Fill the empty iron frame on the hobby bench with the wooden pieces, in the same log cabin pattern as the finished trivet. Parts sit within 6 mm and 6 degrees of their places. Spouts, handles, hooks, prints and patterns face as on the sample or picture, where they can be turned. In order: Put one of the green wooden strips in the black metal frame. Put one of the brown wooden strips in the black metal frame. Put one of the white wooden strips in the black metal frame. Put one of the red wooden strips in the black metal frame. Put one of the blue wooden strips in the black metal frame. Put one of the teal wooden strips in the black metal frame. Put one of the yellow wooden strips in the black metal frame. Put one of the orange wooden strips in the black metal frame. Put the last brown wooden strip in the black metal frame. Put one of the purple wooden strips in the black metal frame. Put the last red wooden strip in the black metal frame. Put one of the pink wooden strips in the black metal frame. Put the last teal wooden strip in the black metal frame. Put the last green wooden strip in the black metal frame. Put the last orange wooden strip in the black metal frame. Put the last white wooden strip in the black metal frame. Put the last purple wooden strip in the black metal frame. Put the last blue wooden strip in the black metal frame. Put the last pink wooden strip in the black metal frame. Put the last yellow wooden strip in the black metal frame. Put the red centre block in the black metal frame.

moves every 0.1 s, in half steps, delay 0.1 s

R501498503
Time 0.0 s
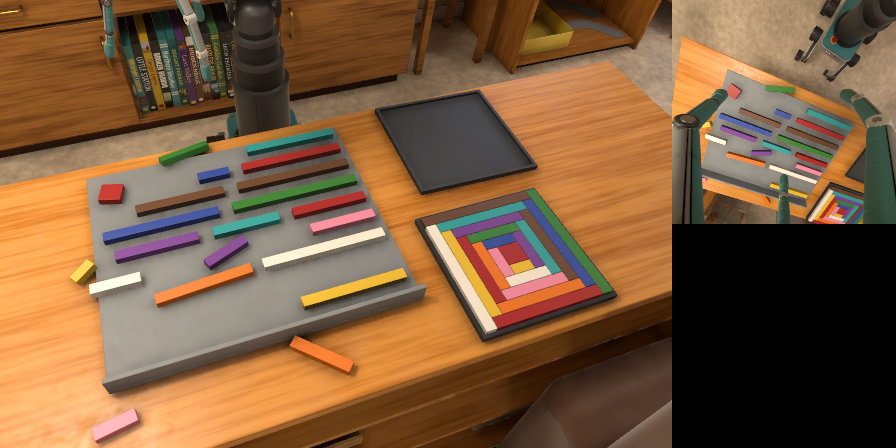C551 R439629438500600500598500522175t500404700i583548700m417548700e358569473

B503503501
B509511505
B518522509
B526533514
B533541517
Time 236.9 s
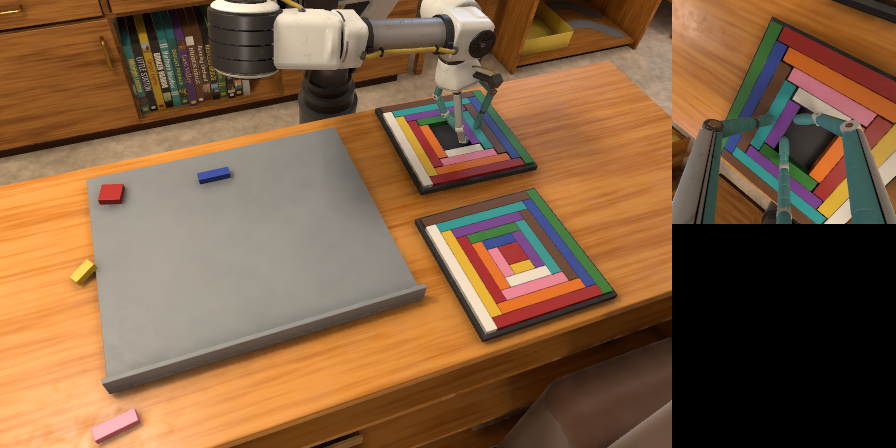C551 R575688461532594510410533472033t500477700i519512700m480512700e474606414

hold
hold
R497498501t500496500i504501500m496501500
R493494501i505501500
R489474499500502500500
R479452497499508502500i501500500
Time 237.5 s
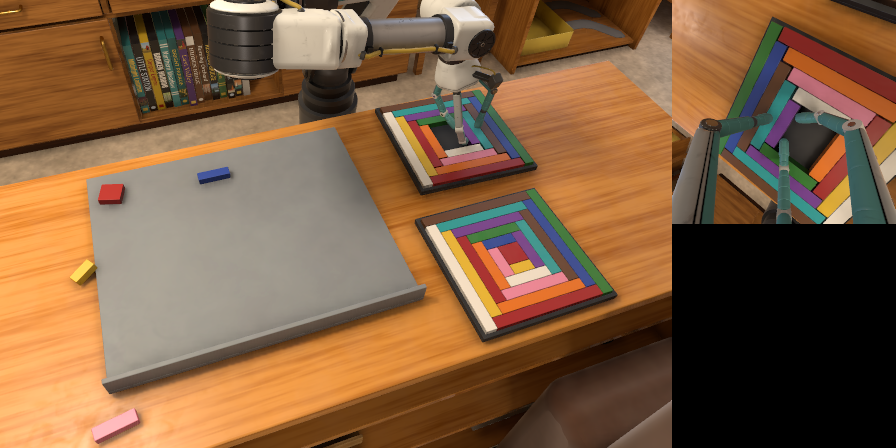C551 R574687461532594510410533472041t500474700i524513700m477513700e472606414

R446444488498518504500i499500500
R410450480497528507500
R382466474498538508500m501500500e382468518
R370478471499542511500e373476523
R368488470499546511500e371486526
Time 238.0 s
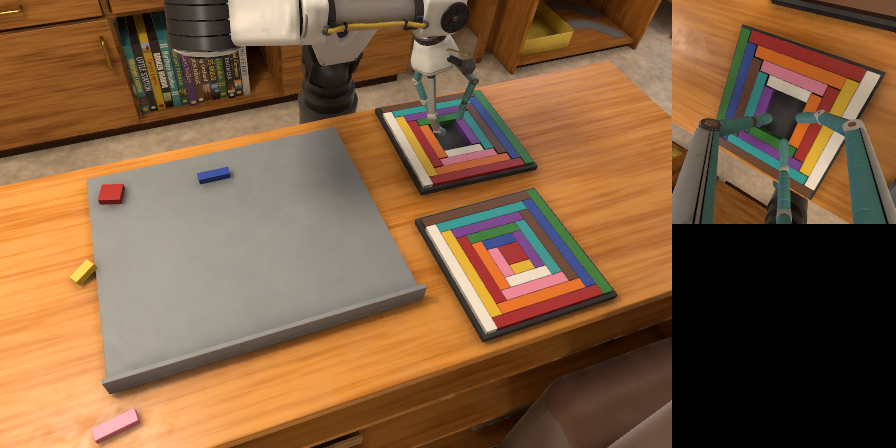C551 R553678456529596502405529494040t500474700i523513700m477513700e454599418

R368496470500546513500e372494529
R373498470501546512500
R375496471501546512500
R377498472501548512500
R379498471503548512500e386524546
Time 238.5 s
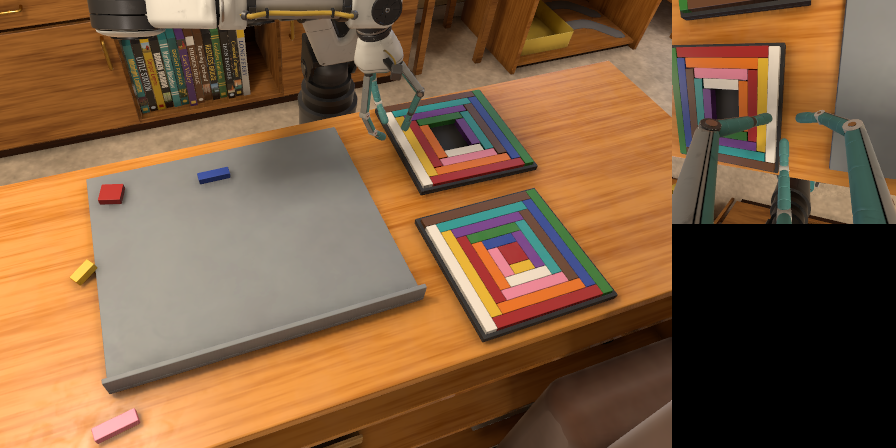C551 R528678449522597495405523523040t500474700i523513700m477513700e428600425

R381498471503548512500e386528551
R383496472503548512500e390536553
R381498471506548511500e391546560
R382496470506548511500
R379498471506546511500
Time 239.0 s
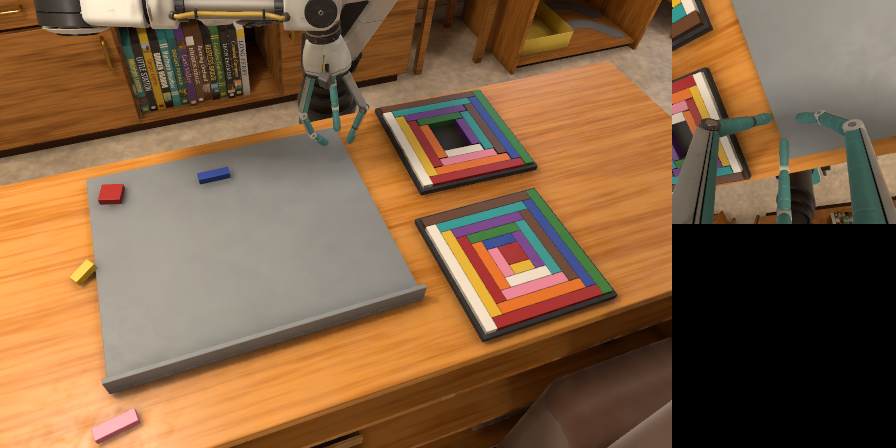C551 R499678441512599492420514558040t500474700i523513700m477513700e405607437

R379498471507546510500
R376498469507546510500
R372498467507548510500
R370500466507546510500
R368502466507546508500
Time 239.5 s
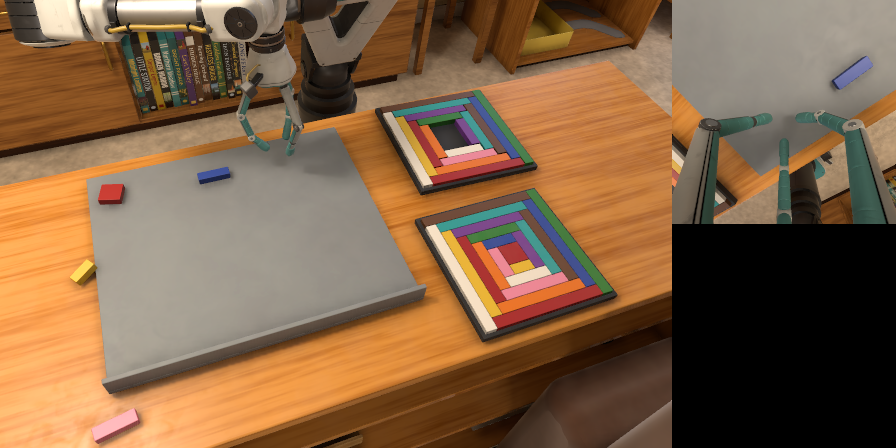C551 R472678434504600495443507582040t500474700i523513700m477513700e386624452

R368506466508544506500
R373512465508542506500
R399526475506532505500
R431536483504522506500
R462530491502512505500
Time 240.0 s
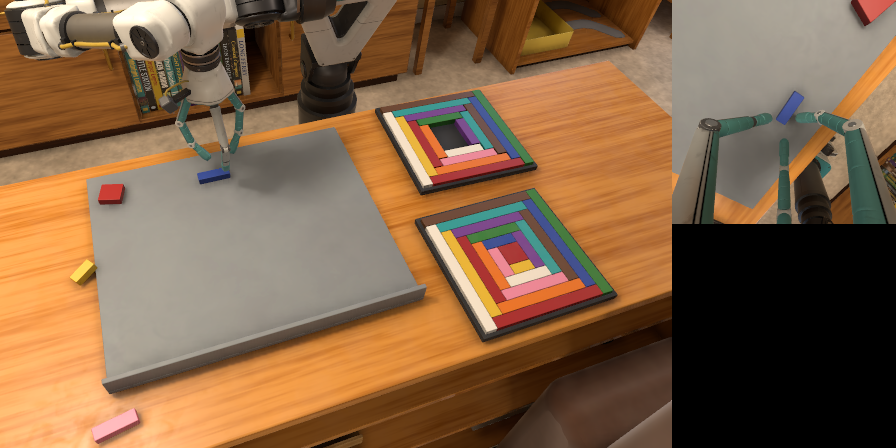C551 R450682429501600500464501593040t500474700i523513700m477513700e376639468

hold
hold
R501498503
hold
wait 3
R504496502
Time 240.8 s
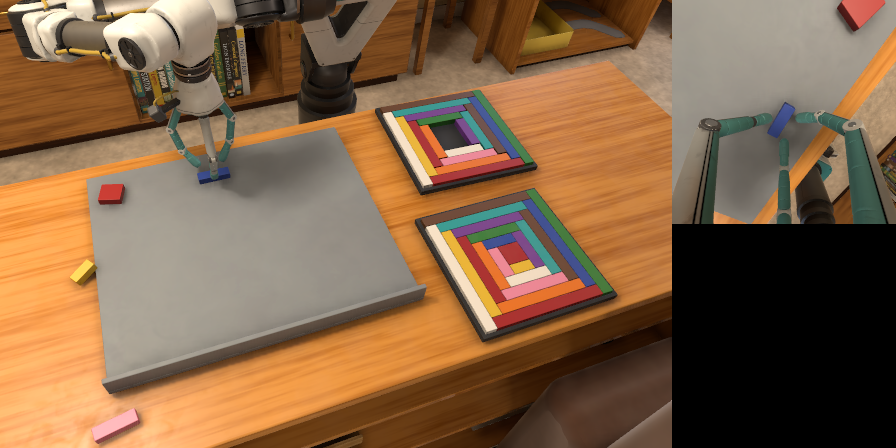C551 R448684428500600500466500594040t500474700i523513700m477513700e375641469

hold
hold
hold
R501512503
R501524503500502500500
R501528503
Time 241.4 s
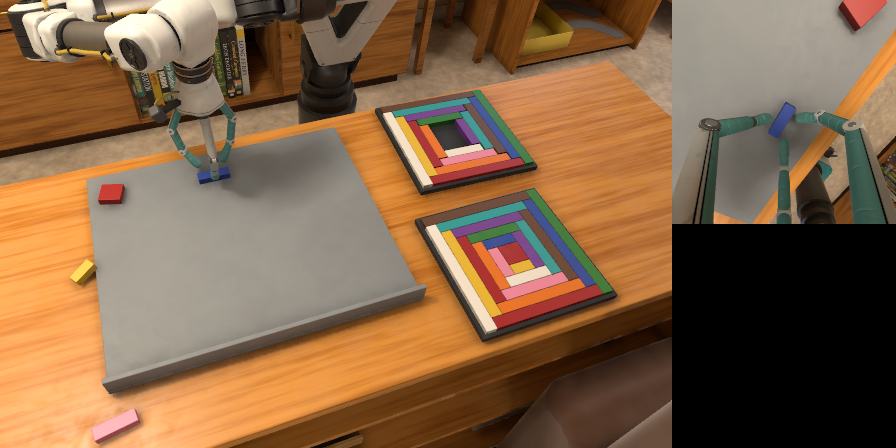C551 R448686428500600500466500594040t500474700i523513700m477513700e375641469

R501522503
hold
hold
R501500503
hold
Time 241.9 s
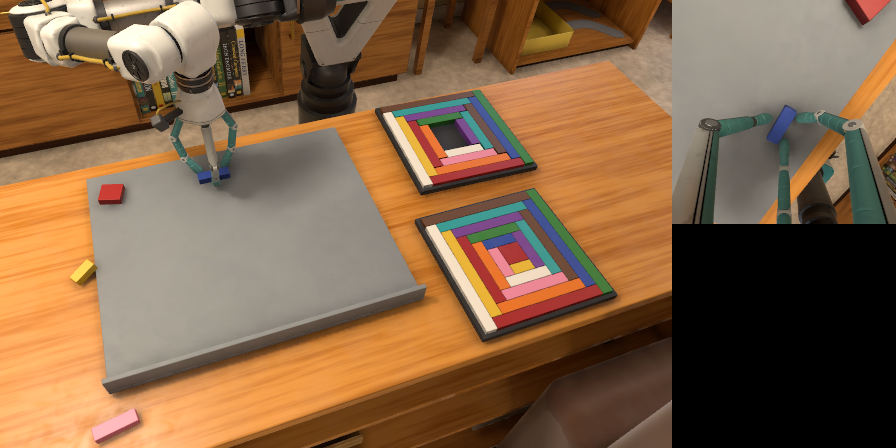C551 R448689428500600500467500594040t500474700i523513700m477513700e375642470

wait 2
Rt500504501i495497500m505497500
hold
Rt500505501i495498500
Rt500506500i498499500
Rt500507499
Rt500508498
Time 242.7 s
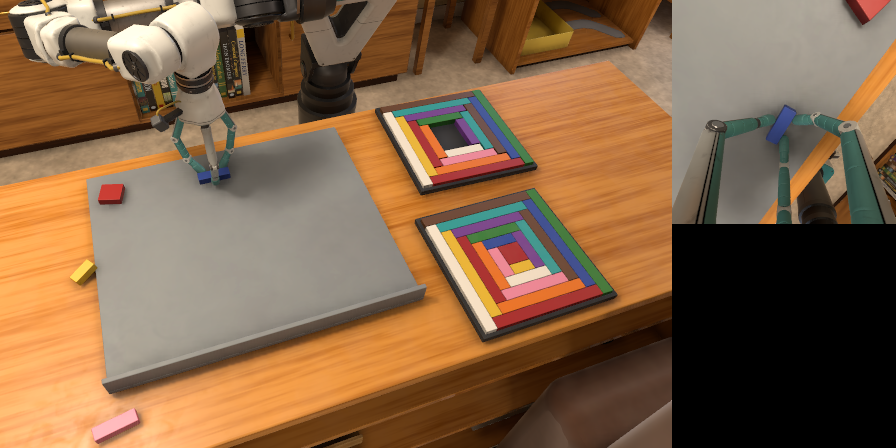C551 R448689428500600500467500594028t500480701i518511700m482511700e375642470

Rt500509497i499498499m501498499
Rt500509497i499497499m501496498
Ri499495498m502493498
Rt500508498i499493498m502492498
Ri498492499m503491499
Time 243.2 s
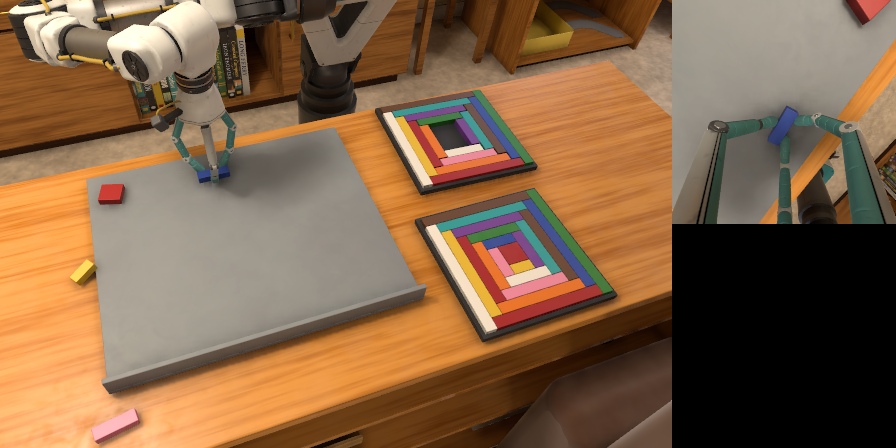C551 R448689428500600500467500594026t500483700i517512699m482512699e375642470

Rt500507499i498491500m502492500
hold
hold
R507472503
R516448508
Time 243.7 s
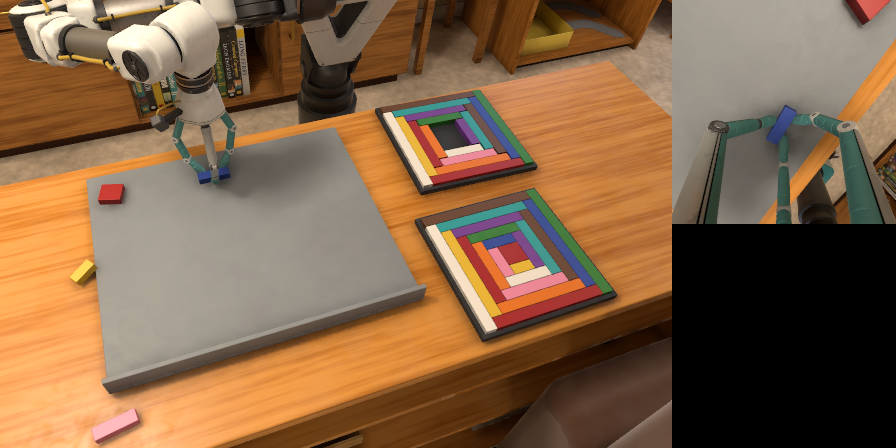C551 R448689428500600500467500594026t500481701i517509700m483510700e375642470

R552436517
R588442530
R617458537500500500500e548422416
R630474543e562412410
R634484544e573410408
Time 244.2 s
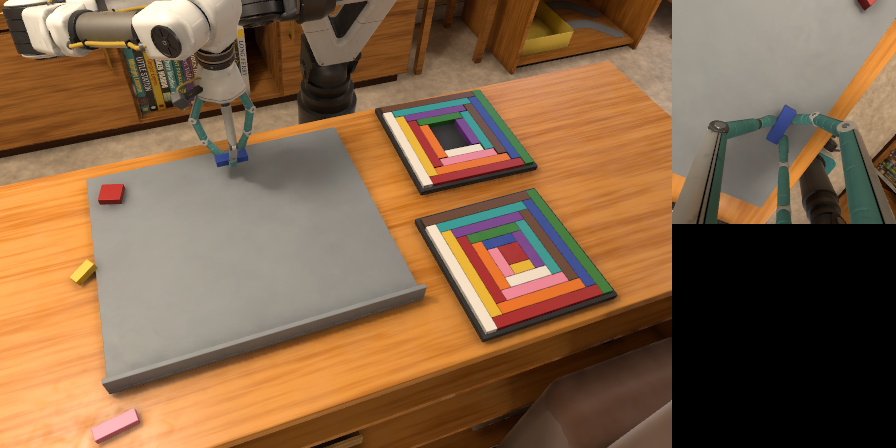C551 R463679432499600500467500594026t500481701i517509700m483509700e383628455

R634492544501502498500e583414411
R635496542e595416414
R634498544e609422416
R636498545e621426419
R636496545501502498500e633430427
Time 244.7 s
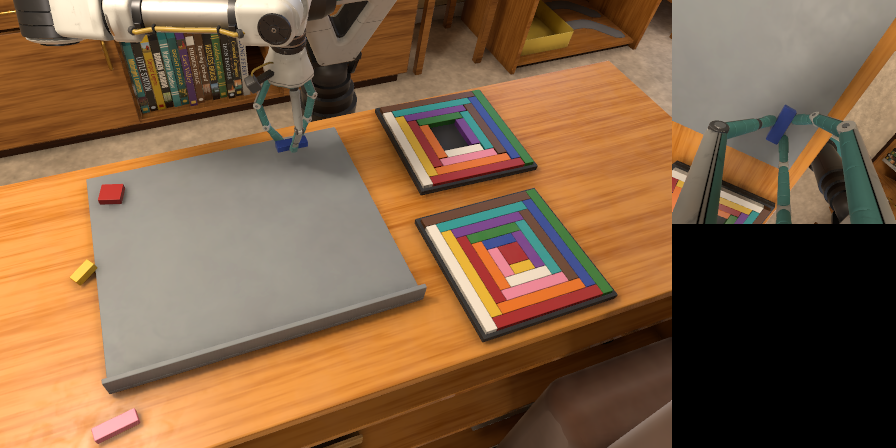C551 R491678441499600500468500595026t500481701i517509700m483509700e406608435

R636498545
R634498544
R634498544
R634498544e645456468
R636498545499502497500
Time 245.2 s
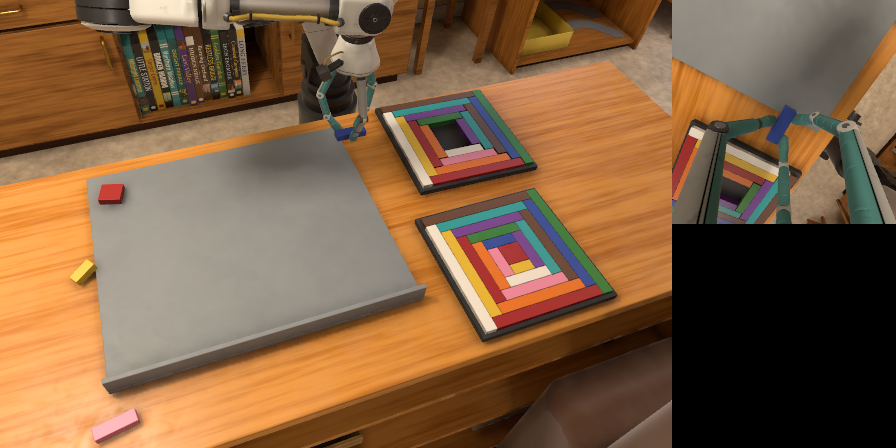C551 R519678449499600500469500595026t500481701i517509700m483509700e439595423

R634498544
R635500542
R634502544
R634506544e640492507
R628512542e632496515
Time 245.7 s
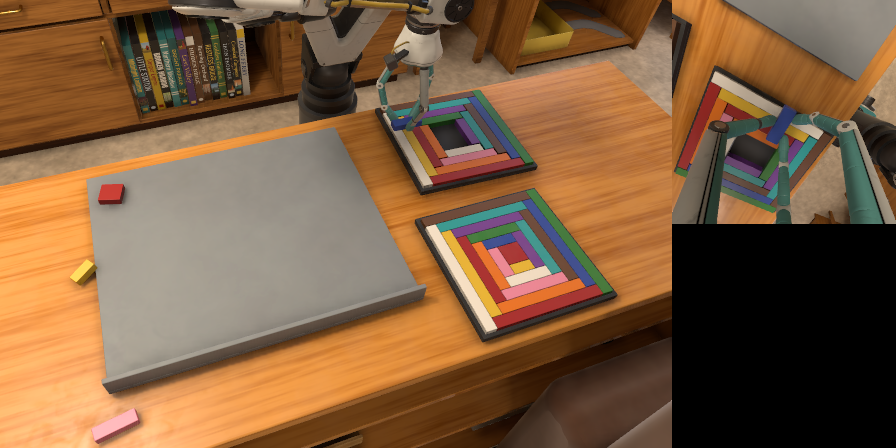C551 R547678458499600500470500595026t500481701i517509700m483509700e471589423

R603524534
R572534525
R538530513
hold
hold
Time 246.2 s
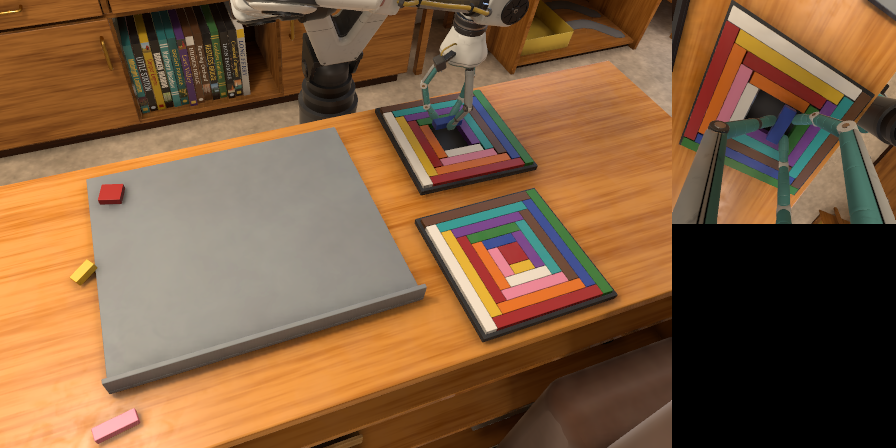C551 R564683463500600500469500595026t500481701i517509700m483509700e487590425

hold
R501498503
hold
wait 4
R500508504499502502500
R502516505500502504500
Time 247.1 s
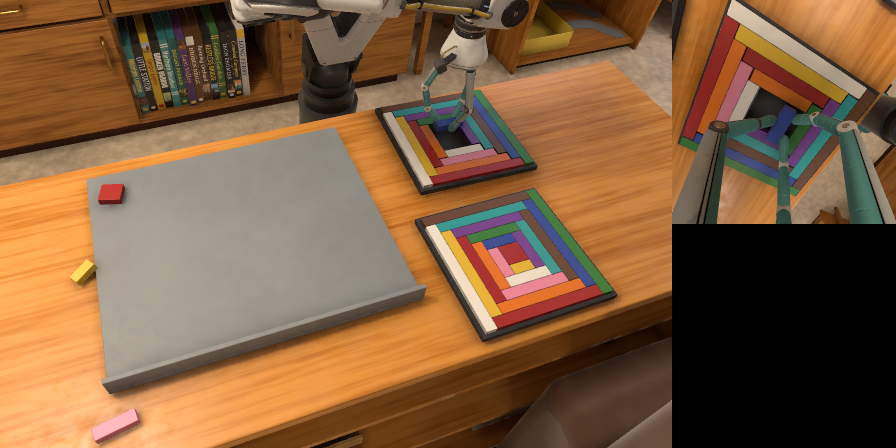C551 R564684463500600499470501595026t500481701i517509700m483509700e487590425

R502522505
R503524503
R501522503
R501518503
R501512503
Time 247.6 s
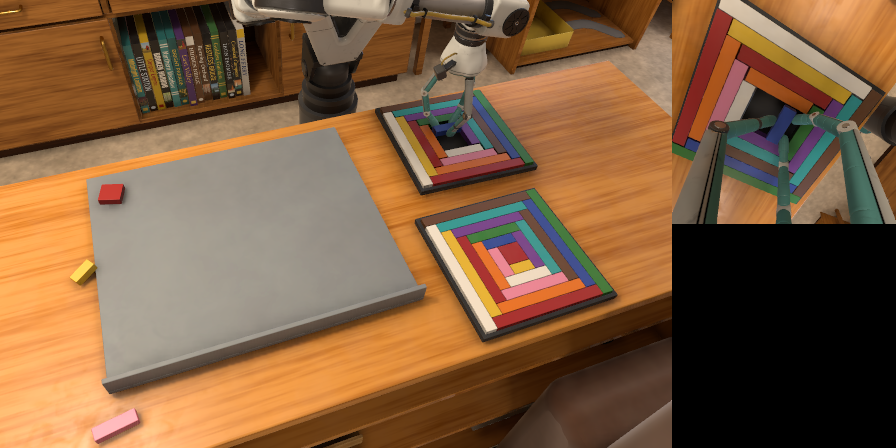C551 R564688464499600500470500595026t500481701i517509700m483509700e490592424

hold
hold
hold
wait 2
Rt500497499i500502499m500501499
Ri500503499m500502499
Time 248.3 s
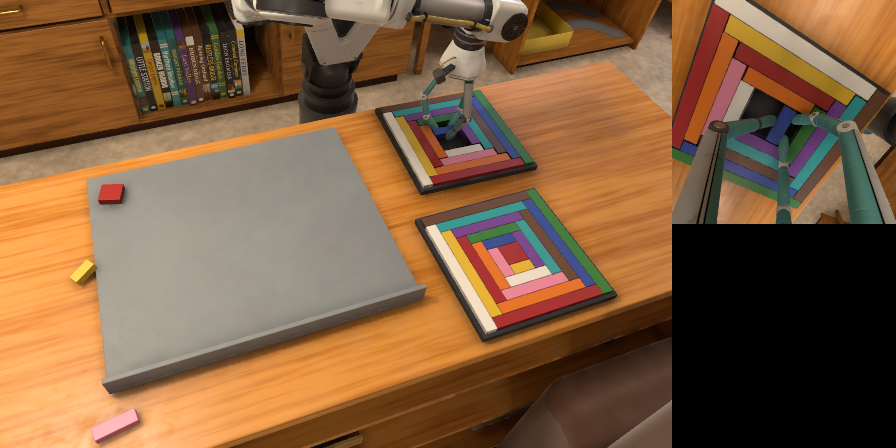C551 R564689464499600500470500595027t500480701i517509700m483510700e490593424

Rt500497499i501503499m500502499
Rt500495500i501501500
Rt500495500i500499500m500499500
Rt500498500
Ri499498500
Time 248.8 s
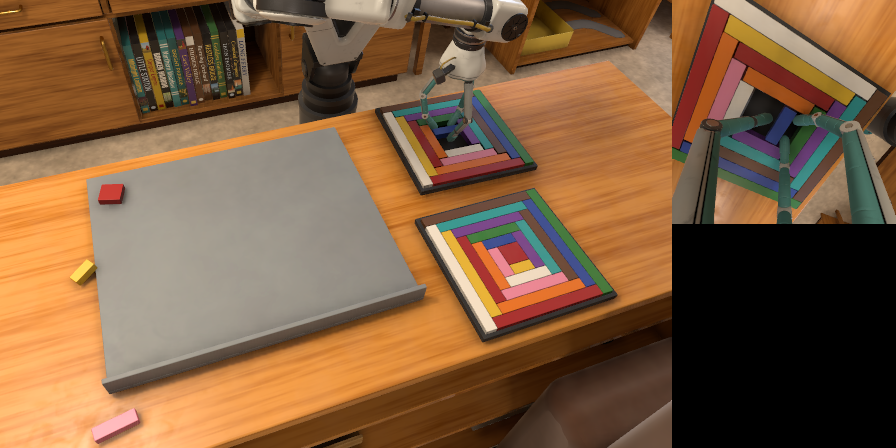C551 R564690464499600500470500595032t500474700i518511699m483510699e490593424

Rt500502499
hold
hold
R500496500508500502500
R502492496520500505500
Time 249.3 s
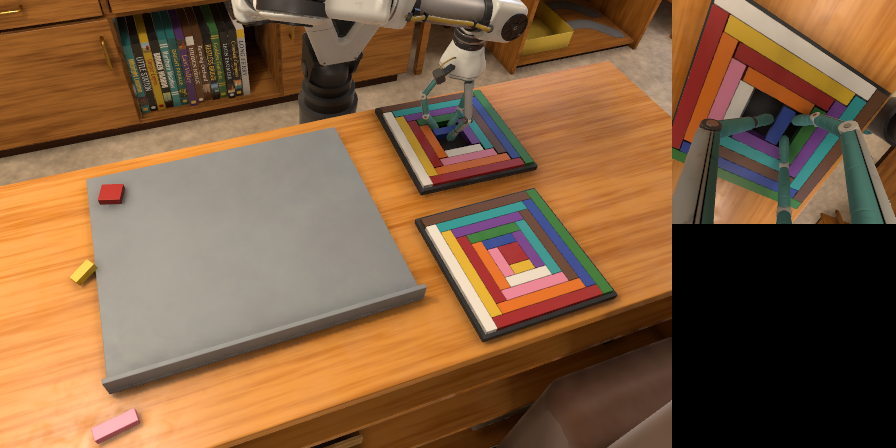C551 R564689464498600502470498595030t500476699i517510699m483510699e490593424

R503490493530500507500
R505488489537500510500
R504488491541500512500
R503490495541500512500
R500494504530500507500
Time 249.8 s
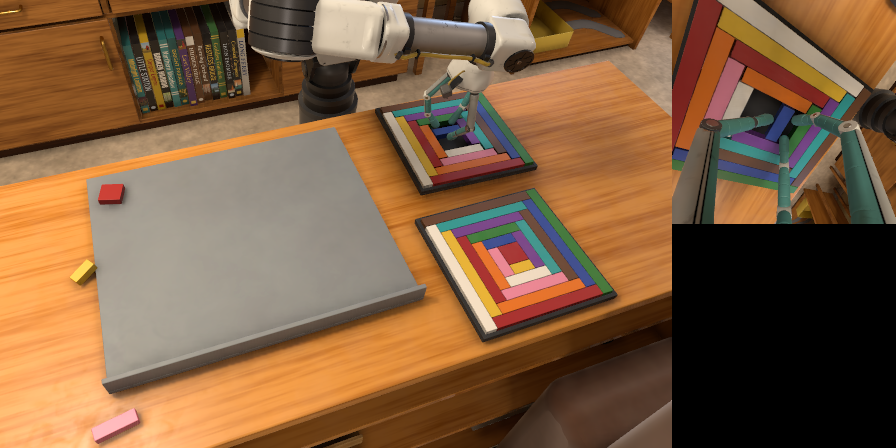C551 R564687463491596526471473592030t500476699i517510699m483510699e487605417

R497496516
R494496523
R492498527
R494498522
R497500516
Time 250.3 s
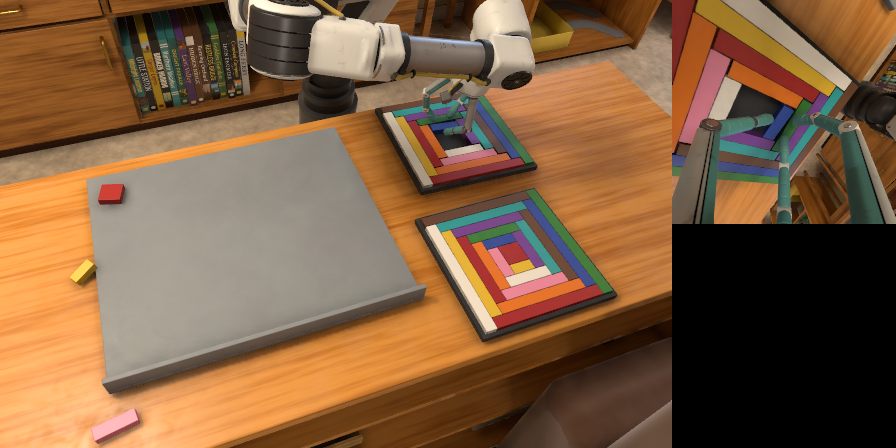C551 R563687467490594533472466590030t500476699i517510699m483510699e486608416

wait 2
Rt500502500
Rt500503501
Rt500504501
hold
R502498501t500499499i506503501m494503501
R503498497i506503500
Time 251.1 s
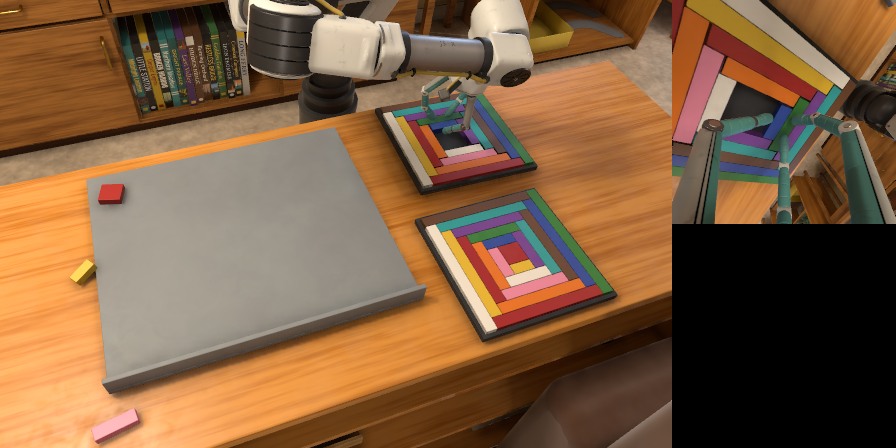C551 R563687468490594532472466590033t500475701i518510699m481511699e486607416

R503486495t500499498m496502500
R501464494
R488444483t500499500e475470506
R465438462497498501500t500500501e453470502
R443446436496498500500
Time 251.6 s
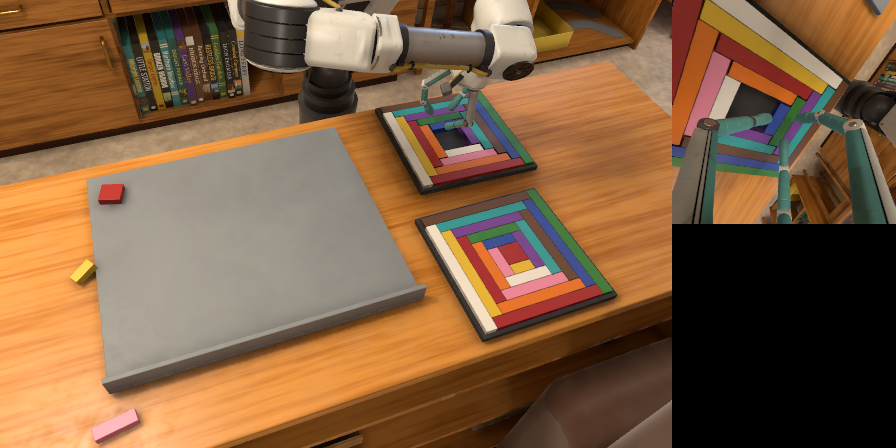C551 R561680465490594532472467590040t500473699i523513699m477513699e483603417

R428462418494496499500
R422476411
R420484410494496499500
R426490417
R440494430496498500500
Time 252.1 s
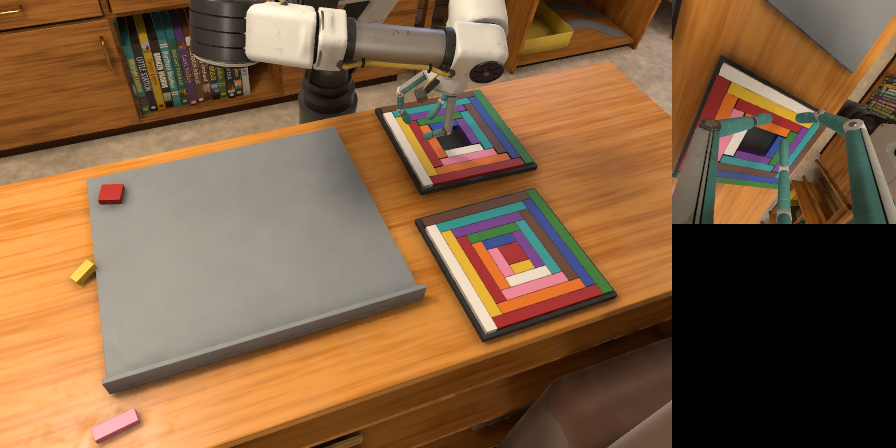C551 R545674446491595529469470590040t500474700i523513699m477513699e464603415

R458498452
R479498475
hold
hold
hold
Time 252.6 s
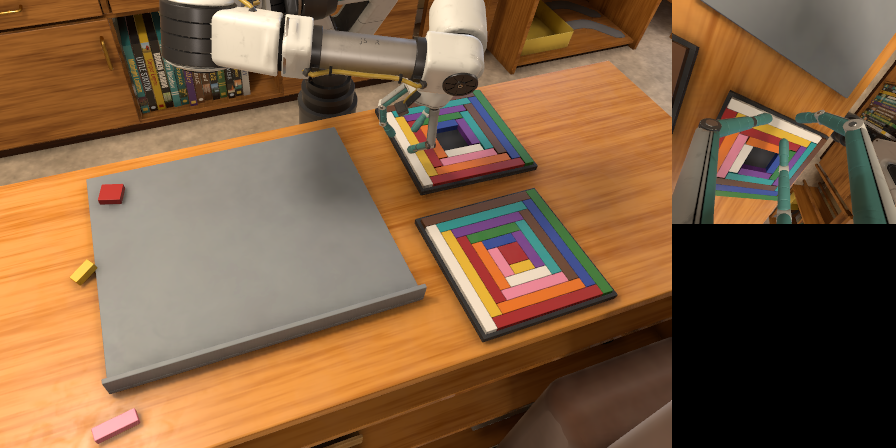C551 R540674440490596527469471590040t500474700i523513699m477513699e458605415

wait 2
R503498503
R505498504 B500498500
R509498504 B500496500
R511498505 B500495500
R513498506 B500494500
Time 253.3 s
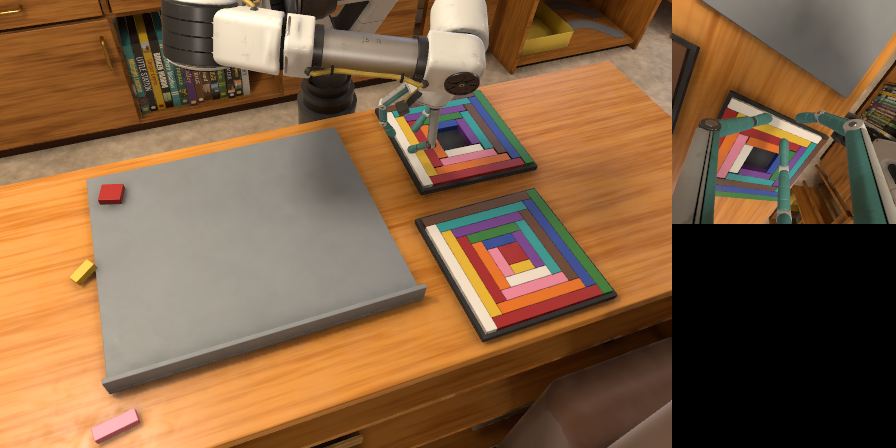C551 R540674440490596527469471590040t500474700i523513699m477513699e458604414

R516498508 B500493500
R520498509 B500492500
R522498510 B500491500
R525498512 B500490500
R527498513e526496501 B500489500
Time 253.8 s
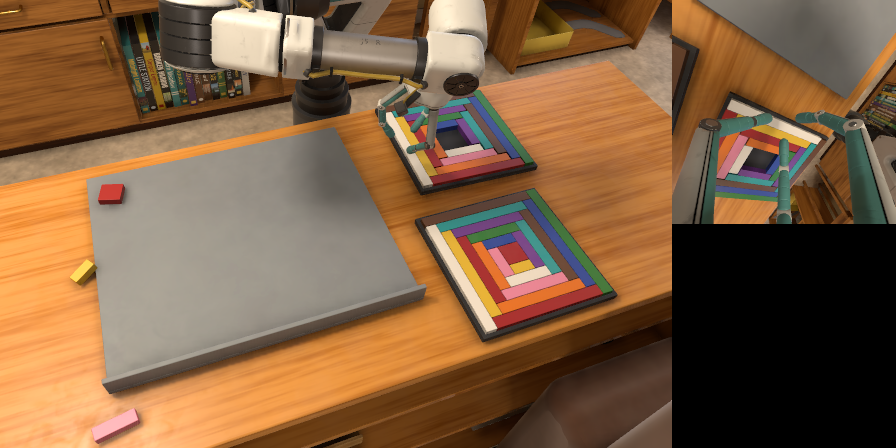C551 R539674439490596527469471590040t500474700i523513699m477513699e458604413

R530498512e528496502 B500488500
R532498512 B500487500
R534498513 B500486500
R534500516 B500485500
R537500515 B500485500
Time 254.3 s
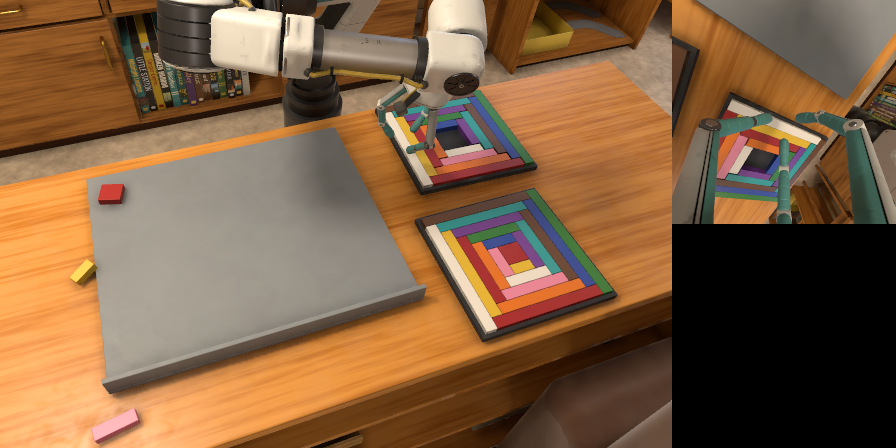C551 R539674439490596527469471590040t500474700i523513699m477513699e457603411

R537498515 B500485500
R539498516 B500484500
R541498517 B500483500
R541498517 B500483500
R541498517 B500483500
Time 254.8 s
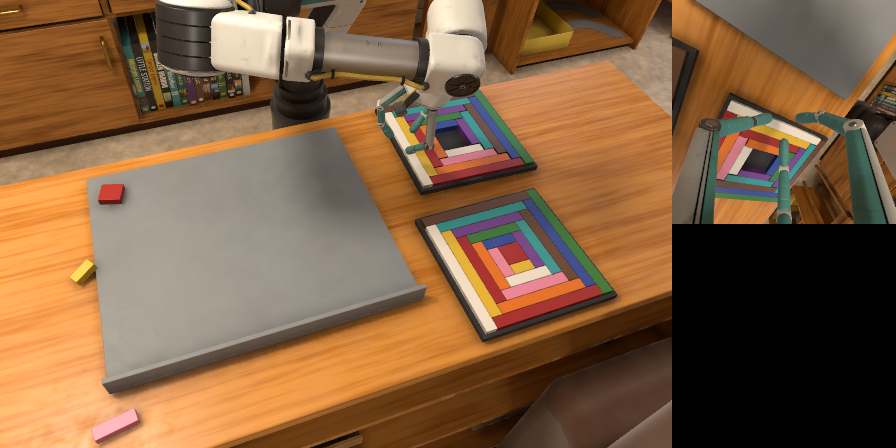C551 R539674439490596527469471590040t500474700i523513699m477513699e457603409

R543498517 B500483500
R543498517 B500483500
R543498517 B500483500
R543498517 B500483500
R543498517 B499483500
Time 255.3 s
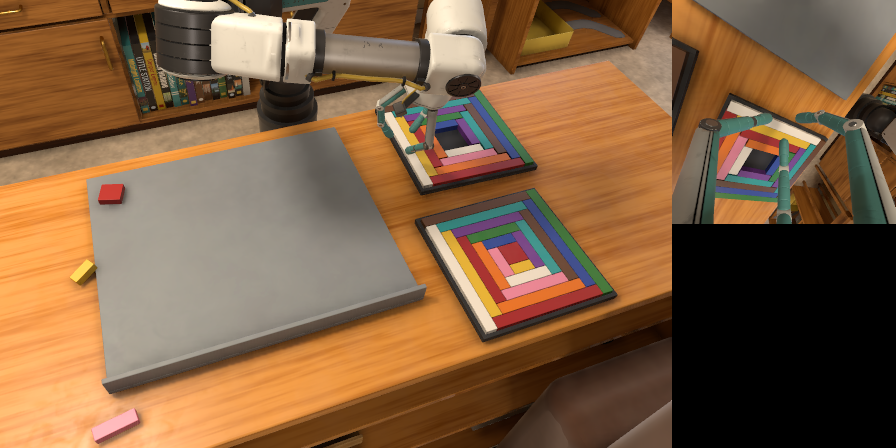C551 R539674439490596527469471590040t500474700i523513699m477513699e458603408

R541498517 B499483499
R541498517 B500483499
R539498516 B501484500
R539500516 B500485500
R537498515e532498512 B500486500
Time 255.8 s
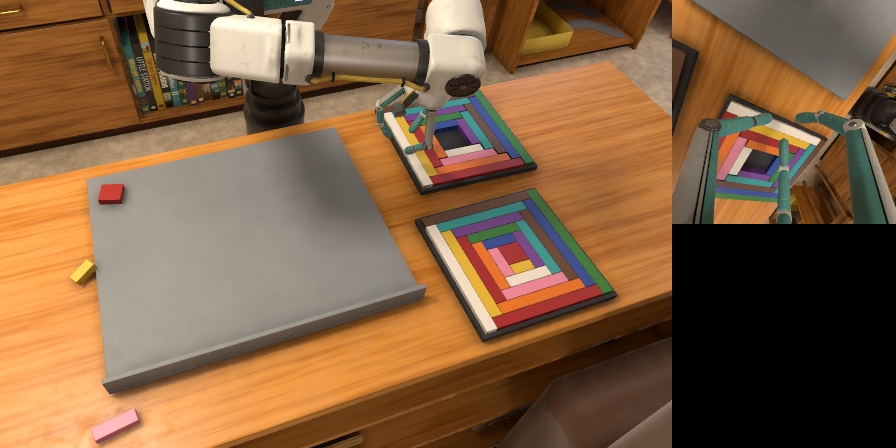C551 R539674439490596528469471590040t500474700i523513699m477513699e457604407

R536498517 B500486500
R534498513498500499500 B500487500
R532498512 B500487500
R529496513 B500488500
R527500513 B500489500
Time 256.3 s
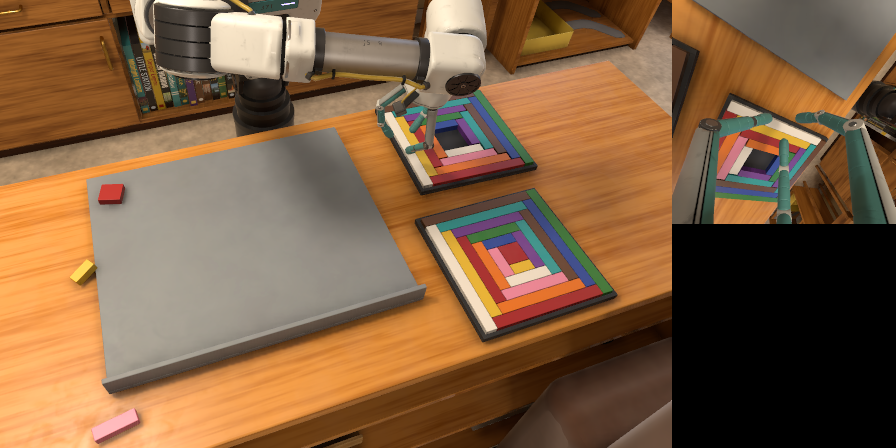C551 R539674439490596527469471591040t500474700i523513699m477513699e457603408

R526500510 B500490500
R524500511 B500491500
R520498509 B500493500
R518498508 B500494500
R516498508 B500495500
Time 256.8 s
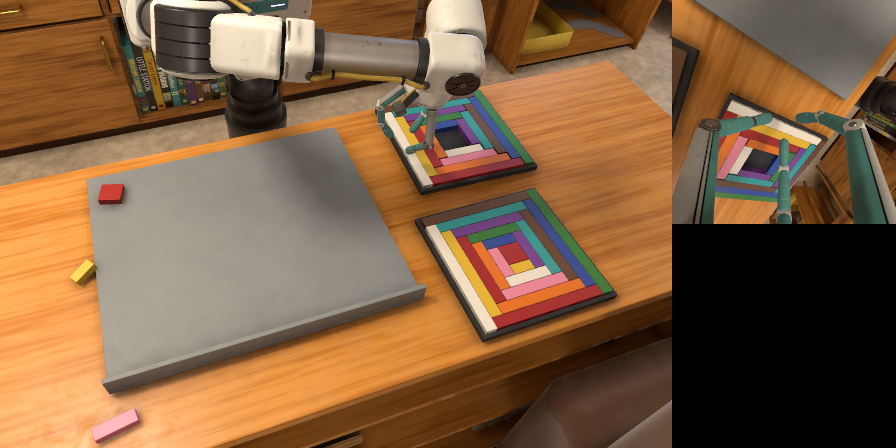C551 R539674439490596527469471591040t500474700i523513699m477513699e458603408

R513498506 B500496500
R508498506 B500497500
B500498500
hold
hold
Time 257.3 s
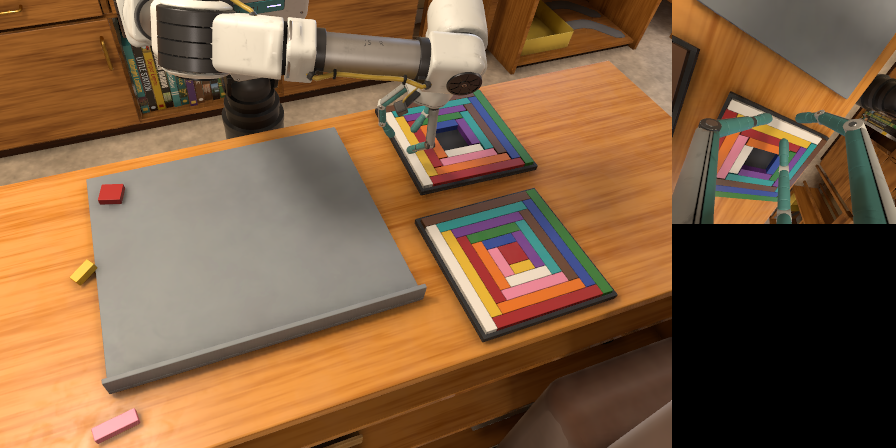C551 R539674439491596527469471591040t500474700i523513699m477513699e458604408

R484498482
R464498459498498499500
R439498432496498498500
R425498415495496497500
R416498404492496498500
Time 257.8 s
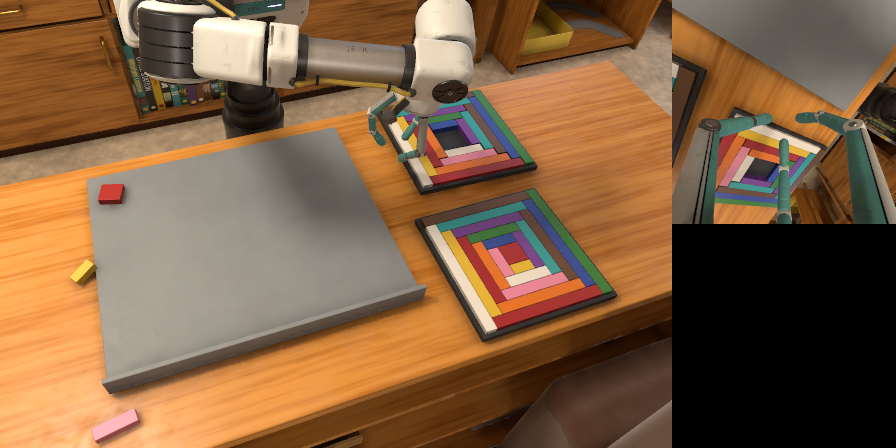C551 R532674430491596525468473591040t500474700i523513699m477513699e449603404

R412498400492496498500
R410498399494496499500
R410498399494496499500
R412498400494496499500e417502484
R412498400492496498500
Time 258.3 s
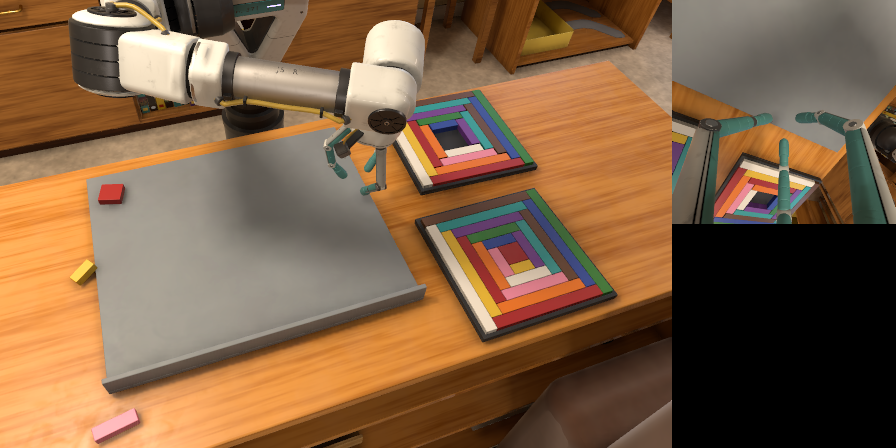C551 R513675408492597521465478591040t500474700i523513699m477513699e429604399

R413496398492496498500
R412496400492496498500
R413496398492496498500
R412496400492496498500
R412498400492494498500
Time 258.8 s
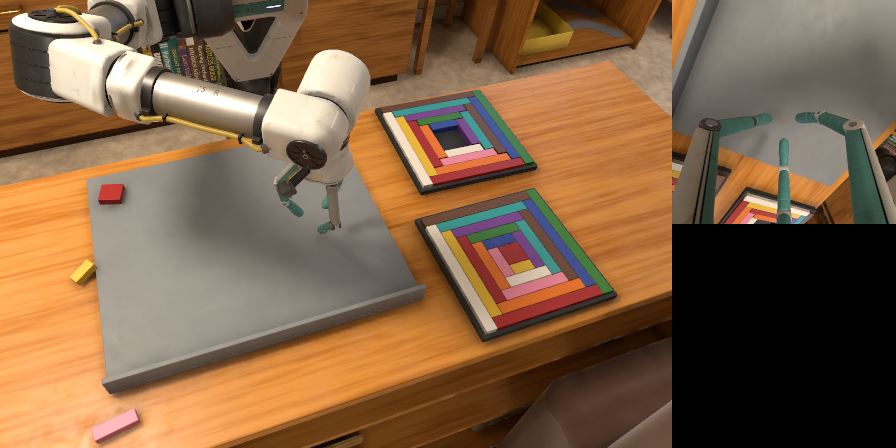C551 R494674386494599515462483591040t500474700i523513699m477513699e412605397

R412498400492494498500
R412498400493496497500e445510501
R412498400493496497500
R410496399492496498500
R412496400492496498500
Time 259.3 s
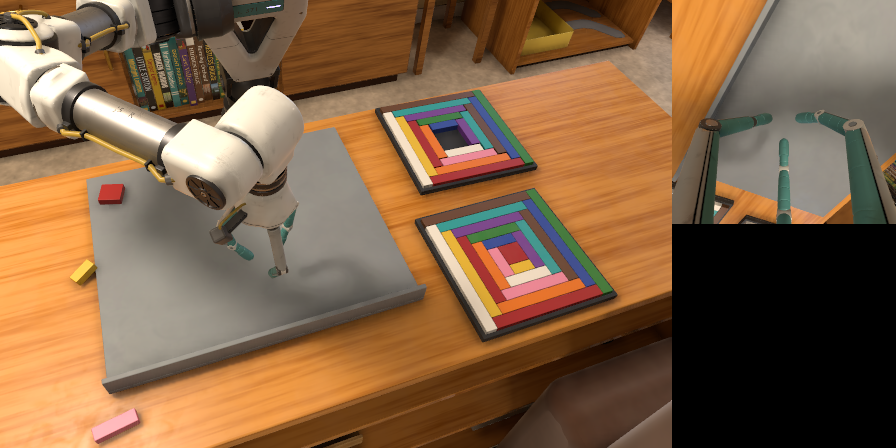C551 R476674364496599511458488590040t500474700i523513699m477513699e400607398

R412498400492496498500
R413498398493496497500
R411498397493496497500
R413496398492496498500
R412498400494496499500
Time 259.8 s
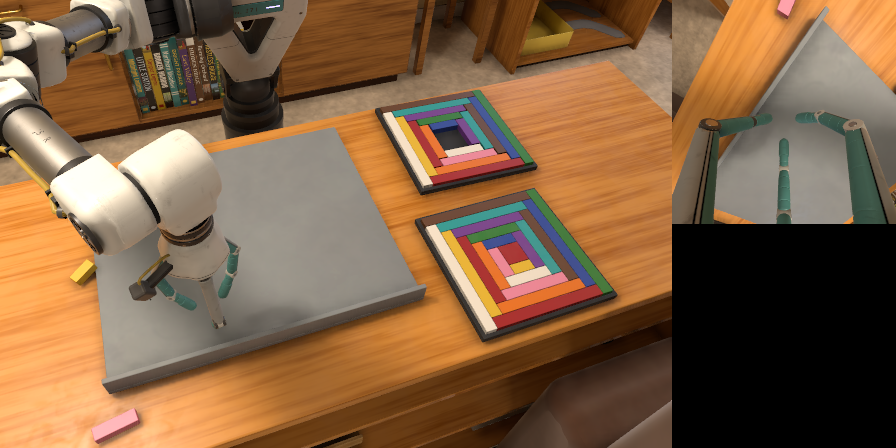C551 R457674341498600506456493589040t500474700i523513699m477513699e393611398

R414498401494496499500e510514493
R412504400494496499500e517516492
R412508400492496498500
R415522403492496498500
R420538410
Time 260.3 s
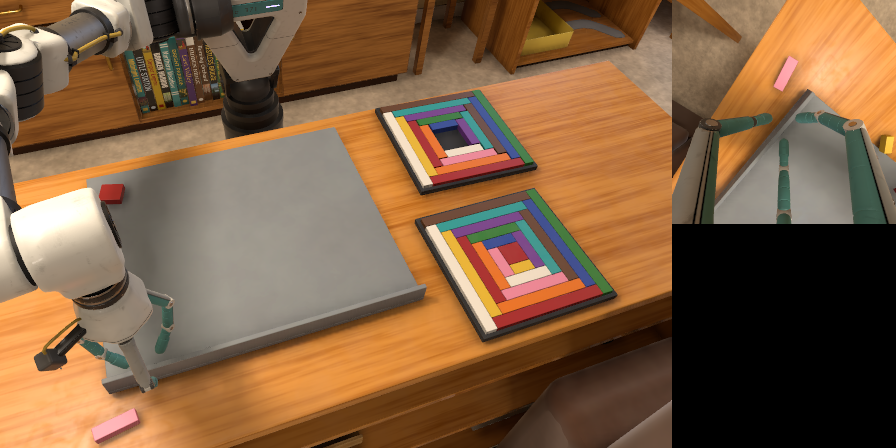C551 R439676320499600503453497588040t500474700i523513699m477513699e396614396

R442552436495498497500
R467556463
R486542487496498500500
R495520497
hold
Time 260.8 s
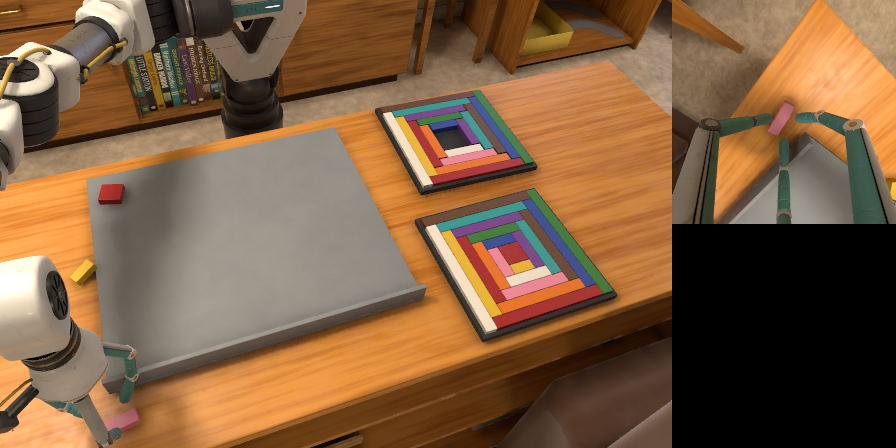C551 R431686310500600500452500588040t500474700i523513699m477513699e398620394

hold
hold
R502512505
R502524505
R502528505
R501522503
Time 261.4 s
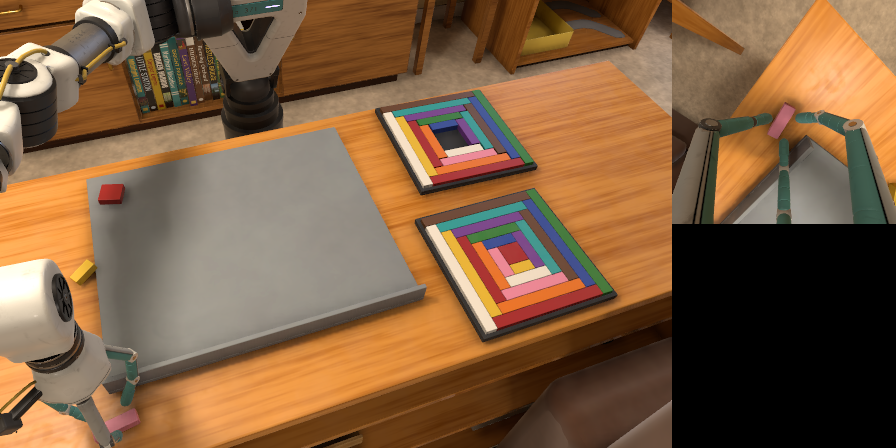C551 R431689310500600500452500588040t500474700i523513699m477513699e397622394

hold
hold
hold
hold
Rt500504500i496498500m505497500
hold
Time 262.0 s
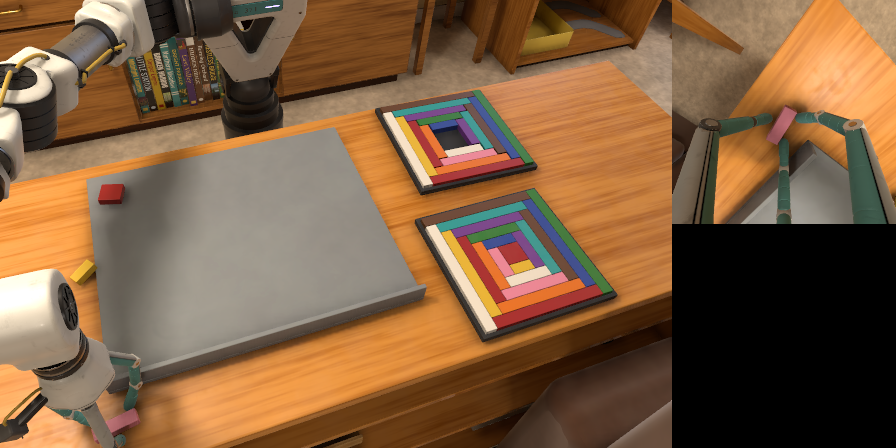C551 R431691310500600500452500588039t500474700i523513699m478513699e397623394

Rt500504500i496498500
Rt500504500i497499500
Rt500504500
Rt500504500
Rt500504500i499498500
